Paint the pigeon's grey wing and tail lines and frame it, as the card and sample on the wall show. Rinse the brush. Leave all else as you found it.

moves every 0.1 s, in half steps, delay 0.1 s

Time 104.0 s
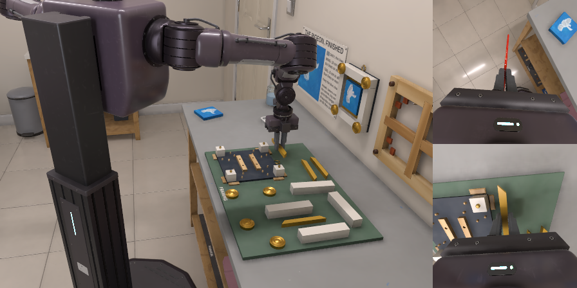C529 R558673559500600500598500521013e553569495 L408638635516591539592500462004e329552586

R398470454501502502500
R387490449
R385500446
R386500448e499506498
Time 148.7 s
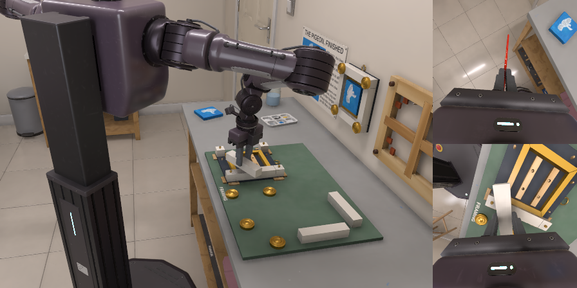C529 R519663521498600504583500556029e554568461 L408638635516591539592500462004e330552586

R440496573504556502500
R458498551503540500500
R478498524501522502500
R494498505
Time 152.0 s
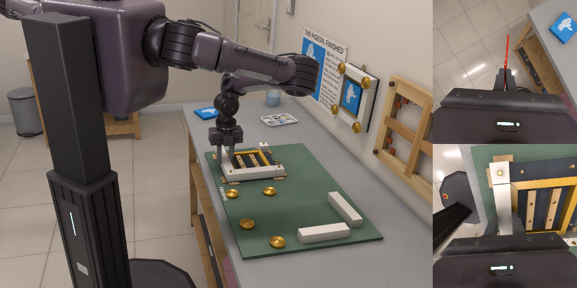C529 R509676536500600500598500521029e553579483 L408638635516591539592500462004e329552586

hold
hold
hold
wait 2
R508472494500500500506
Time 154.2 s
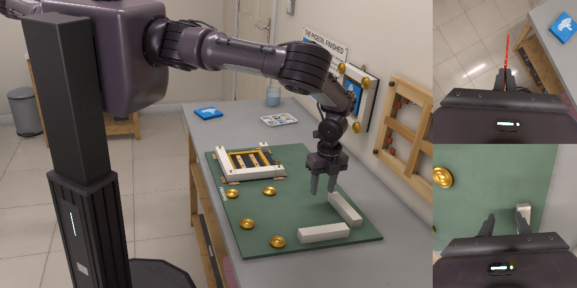C529 R584671483499600500597501525046e544560436 L408638635516591539592500462004e329552586

R551502462499498498500
R526500481
hold
hold
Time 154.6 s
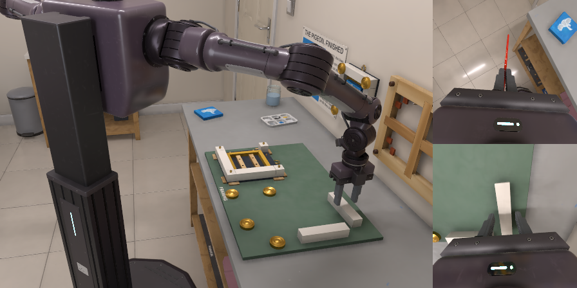C529 R597672474500600500596500527046e546561438 L409638635516591539592500462004e329552586

hold
hold
hold
R497498500
R496496498
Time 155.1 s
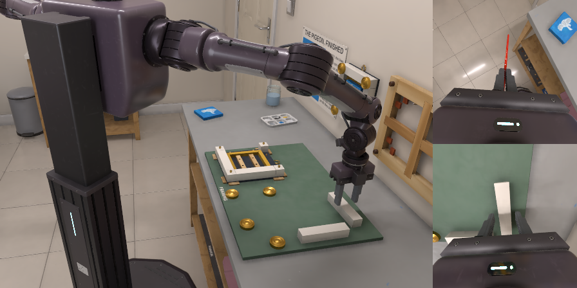C529 R596672474500600500596500526046e546561438 L408638635516591539592500462004e329552586

hold
R497498500
hold
hold
R497510500
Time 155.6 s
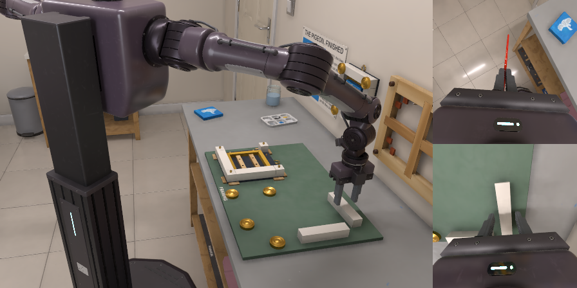C529 R596672475500600500596500526046e546561438 L408638635516591539592500462004e329552586

R498522501
R498526501
R498522501
R499512498
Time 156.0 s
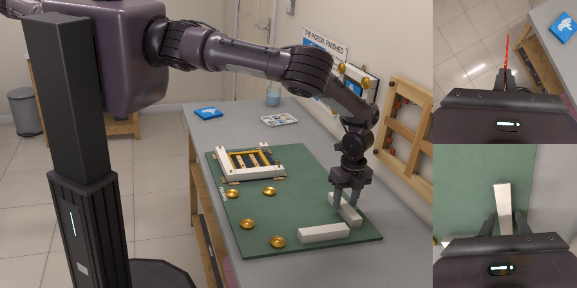C529 R596677475500600500596500527046e547563440 L408638635516591539592500462004e329552586

hold
hold
R498496501500500500460
R498496501500500500460
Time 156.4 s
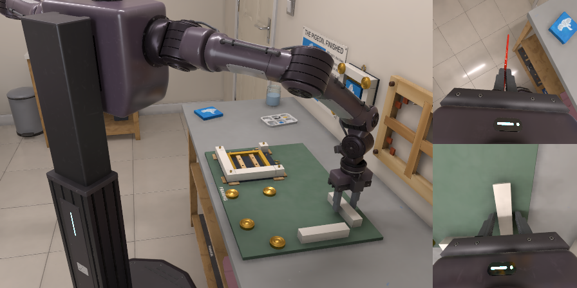C529 R596678475500600500596500526046e547563441 L408638635516591539592500462004e329552586

R498498501502500499460
R499498498502500499460
R498498497500500500470
hold
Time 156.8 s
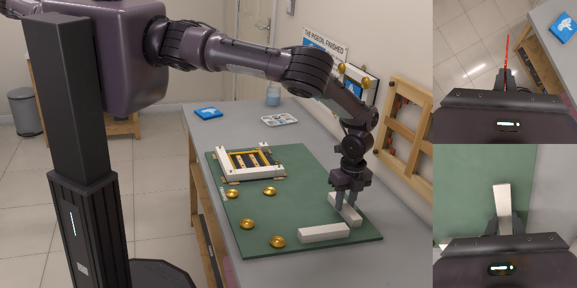C529 R596678475500600500596500526029e547563440 L408638635516591539592500462004e329552586

hold
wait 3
R495474506
R486452518
R466456548
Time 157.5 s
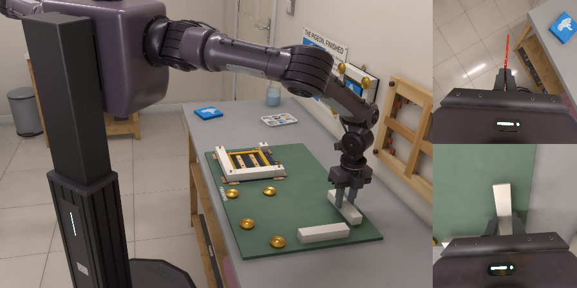C529 R595673477500600500596500526029e546561438 L409638635516591539592500462004e329552586

R446474578503502500500
R438482594
R435484596501502502500
R435484596501502502500
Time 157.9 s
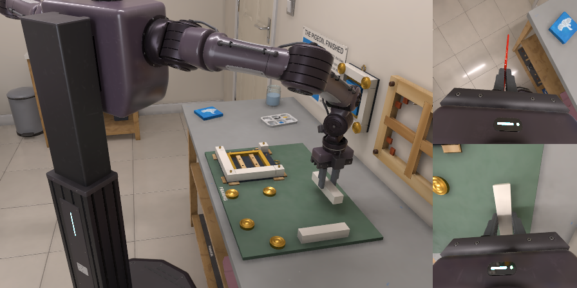C529 R584669493500600501597500525029e546562439 L408638635516591539592500462004e330552586

R436484595503504500500
R436484595504504502500
R435486596504502502500
R435486596503502500500e520520560
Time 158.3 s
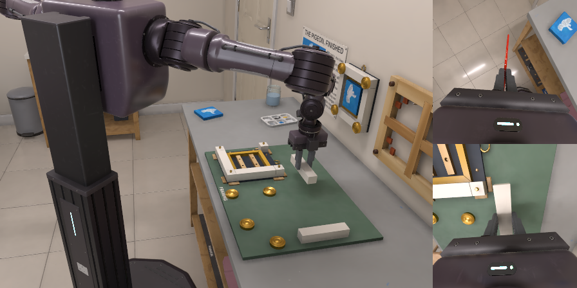C529 R570665515499600503597500523029e550565447 L408638635516591539592500462004e329552586

R435488594503502500500e519520568
R438492591503502500500e516522571
R442494586503502500500e512520576
R453494570
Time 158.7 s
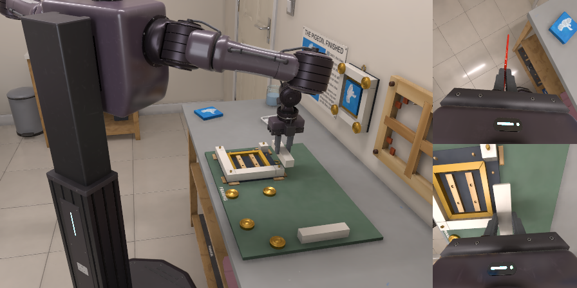C529 R556664536499600505598500521029e554570461 L408638635516591539592500462004e329552586

R468496547
R483500520
hold
R500498497501502502500
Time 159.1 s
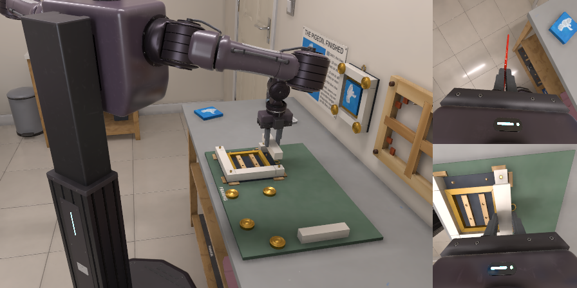C529 R550663545499600506598500521029e555572471 L408638635516591539592500462004e329552586

hold
hold
R499500498
hold
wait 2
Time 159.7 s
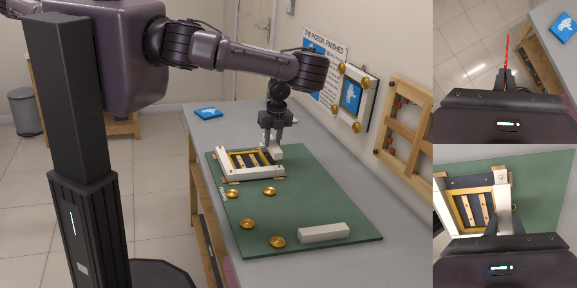C529 R550663545498600506598500520029e555572471 L408638635516591539592500462004e329552586

hold
R500514497
R500526497502498499500
R499524498
R500514497
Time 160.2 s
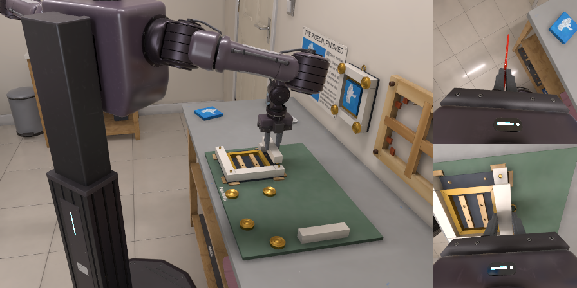C529 R550668545499600506598500521029e554574471 L408638635516591539592500462004e329552586

R501508494
R500504493499500498500
R498508494494500499500
R498514497492500499500
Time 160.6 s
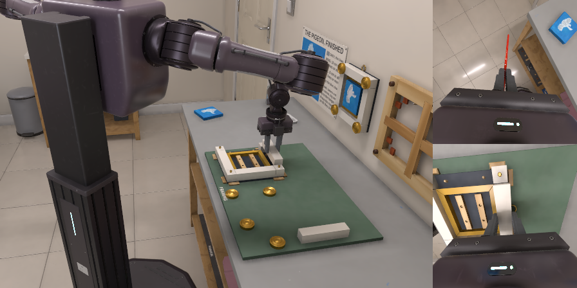C529 R551670544499600505598500521029e554575472 L408638635516591539592500462004e329552586

R499518498492500499500
R497518500493500498500
R496512498
R496506498
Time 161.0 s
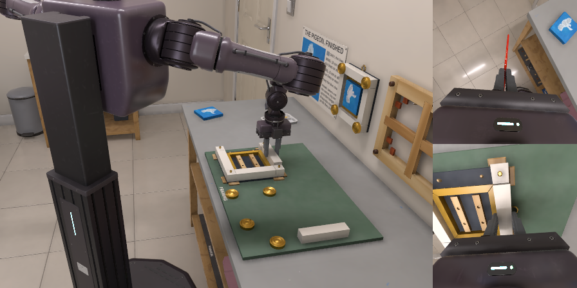C529 R550673544500600500598500521029e554576476 L408638635516591539592500462004e329552586

R499510498
R499514498
R499510498
hold
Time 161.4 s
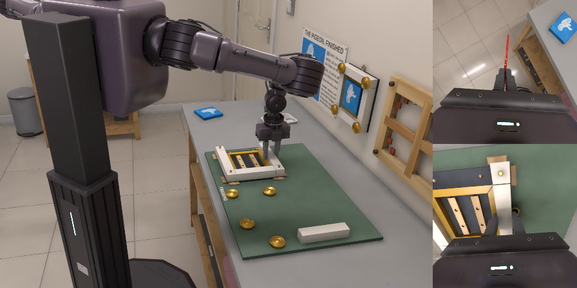C529 R550676544501600500598499521029e554578476 L408638635516591539592500462004e329552586

hold
R499498498
hold
hold
hold
R499498498500500500511
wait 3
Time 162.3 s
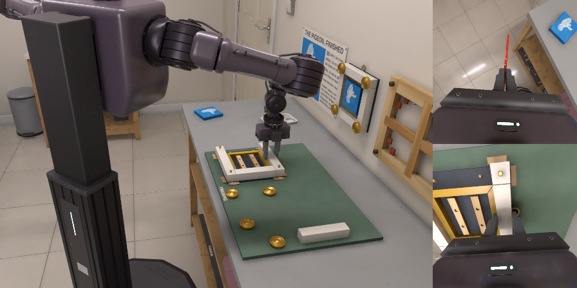C529 R550676544500600500598500521040e554578476 L408638635516591539592500462004e329552586

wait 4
R500498497
hold
hold
R501474492500496500506
R504452479500490500500
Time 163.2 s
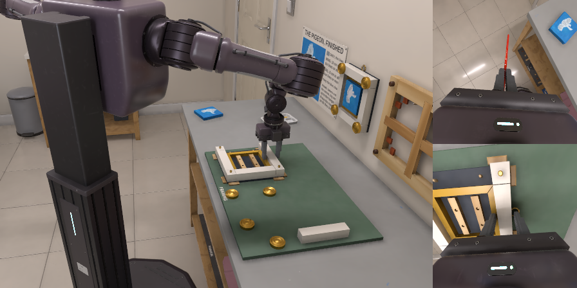C529 R550673544500600500598500522040e554577475 L408638635516591539592500462004e329552586

R514460442500474500500
R524480405500456500500
R528494384501448502500
R529500381501446502500
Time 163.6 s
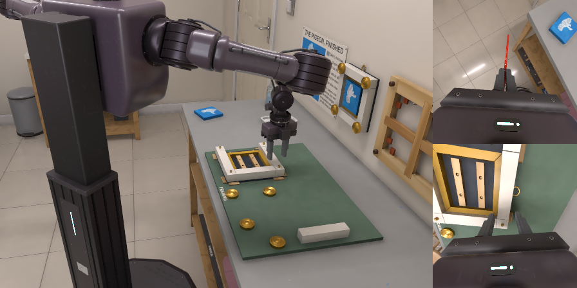C529 R555668526500600500587500549046e553570458 L408638635516591539592500462004e329552586

R530502383500446500500
R528504384500446500500
R527504385500446500500
R527504385500444500500
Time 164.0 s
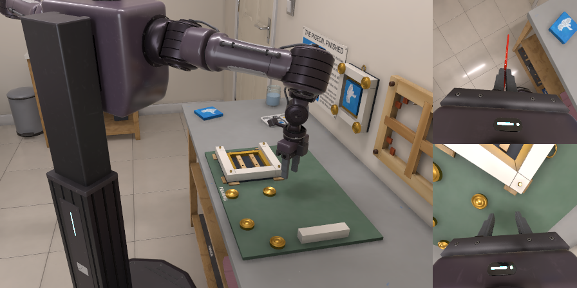C529 R561669503500600500564500577046e548563442 L408638635516591539592500462004e329551586

R528506384500444500500
R529506386500446500500
R528506384500446500500e463470458
R528506384500446500500
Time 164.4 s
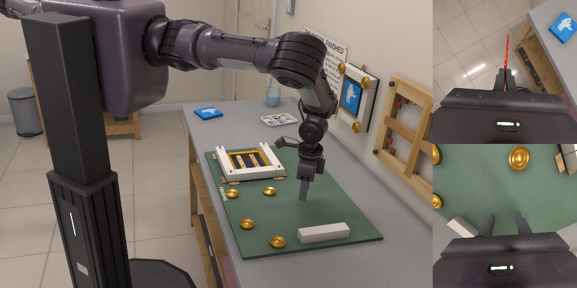C529 R567670477499600500527500596046e539554429 L408638635516591539592500462004e330551586

R527506390500446497500
R524506392499448498500
R521504414500460500500
R514502442500472500500
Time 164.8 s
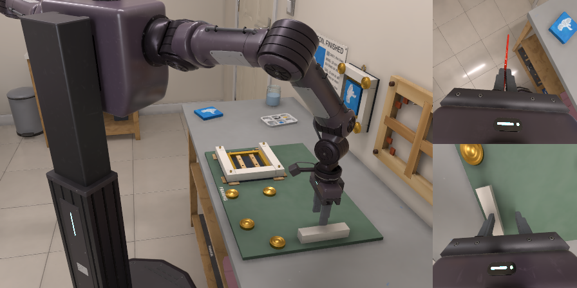C529 R573672453500600500488500599046e533548423 L408638634516591539592500462004e330551586

R506500471
R500498490500496500500
hold
hold
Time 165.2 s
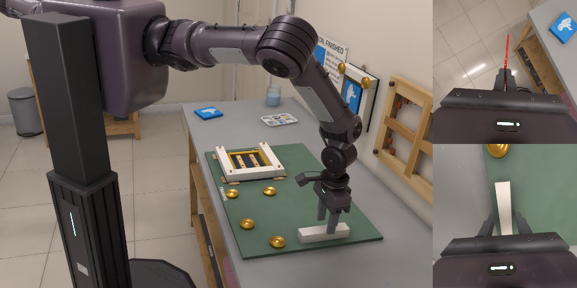C529 R575672448499600500479500598046e532546422 L408638635516591539592500462004e330551586

hold
hold
R497498502
hold
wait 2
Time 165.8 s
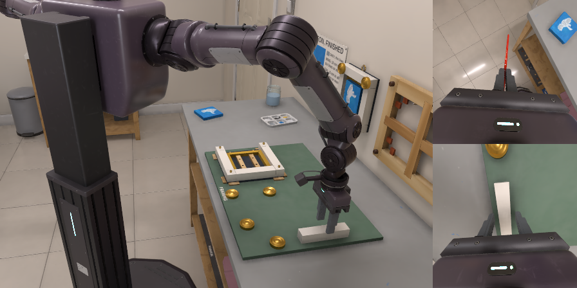C529 R574672448499600500479500598046e532546422 L408638635516591539592500462004e330551586

R497510500
R496522498499500498500
R496526498
R498522497
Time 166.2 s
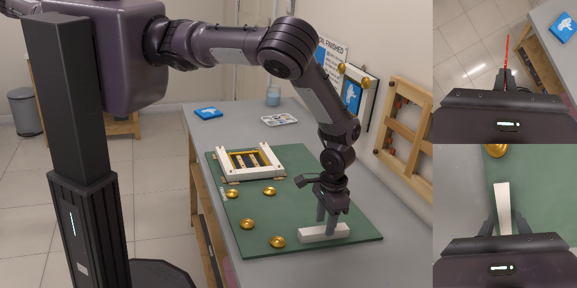C529 R574675448500600500479500598046e534548424 L408638635516591539592500462004e330551586

R499512498
hold
hold
R499498498502500499460
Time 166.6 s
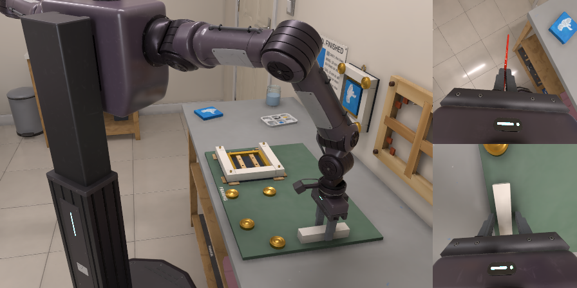C529 R574678448500600500479500598046e534549424 L408638635516591539592500462004e330551586

R499498498500500500460
R497498500500500500460
R498498501500500500460
R499498498500500500470
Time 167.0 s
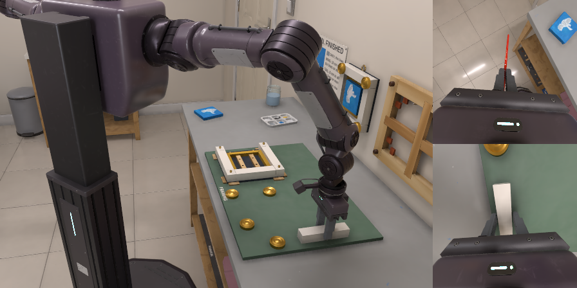C529 R574678448500600500479500598029e534548424 L408638635516591539592500462004e330551586

hold
hold
R497498500
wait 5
R499476498
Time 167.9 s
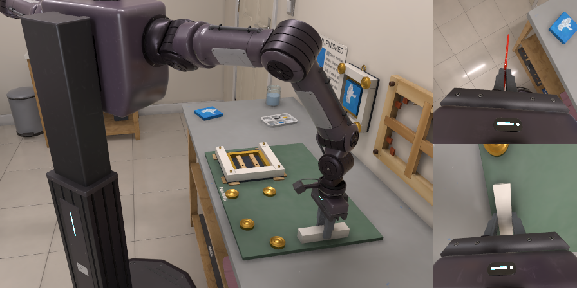C529 R574678448500600500479500598029e534548424 L408638635516591539592500462004e330551586

R499452498e474482479
R497434500
R496424501
R497434500
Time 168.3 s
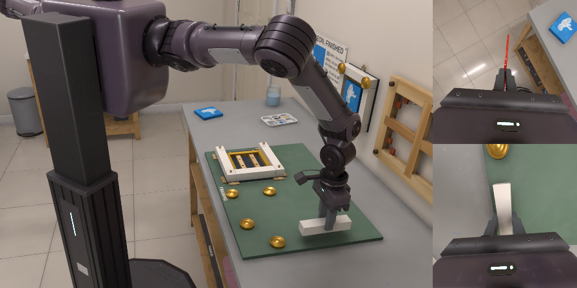C529 R574669448500600500479500598029e530545421 L408638635516591539592500462004e330551586

R497454500
R498476501
hold
hold
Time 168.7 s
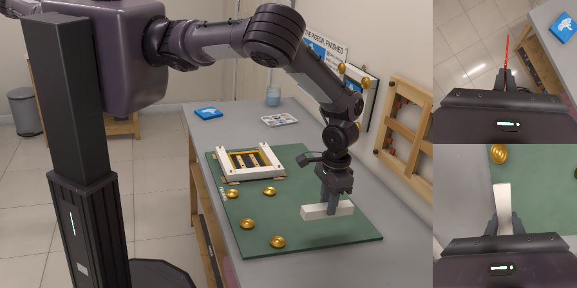C529 R574658448500600500479500598029e525540418 L408638635516591539592500462004e330551586

hold
hold
R499498498 B505505500
B513513500
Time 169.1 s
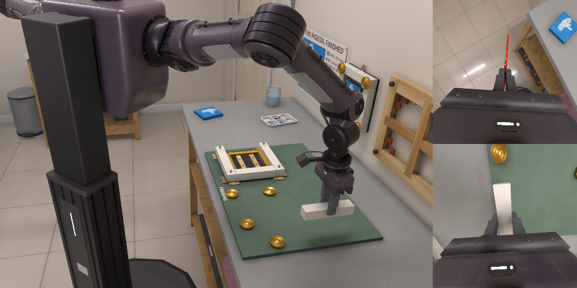C529 R574658448500600500479500598029e525540418 L408638635516591539592500462004e330551586

B522521499
B530529499
B537535499
B542540499
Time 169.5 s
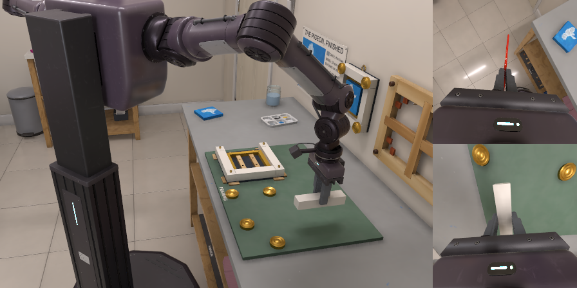C529 R571658462500600500479500598029e522540430 L406638649516591539592500461004e327552598

B544542499
B544543499
B542541499
B539538499
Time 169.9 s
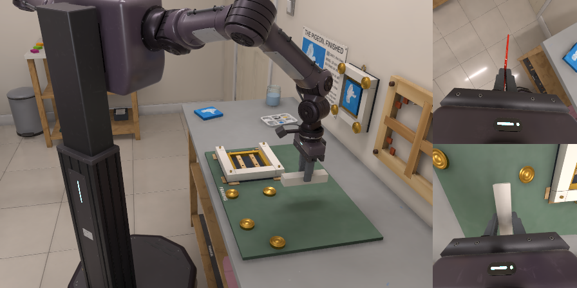C529 R566658489500600500479500598029e518540456 L401638677516591539592500461004e323551625

B535533500
B528526500
B519519499
B510510499
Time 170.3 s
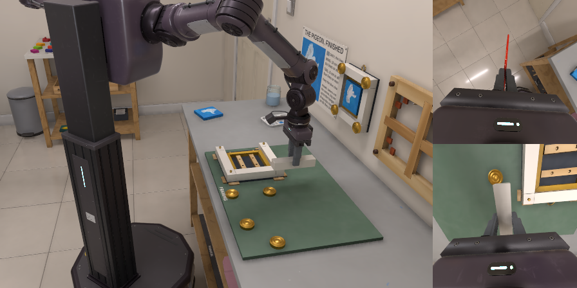C529 R562658510500600499480501598029e512540480 L397639698516591538592500461004e318552649

hold
hold
hold
hold
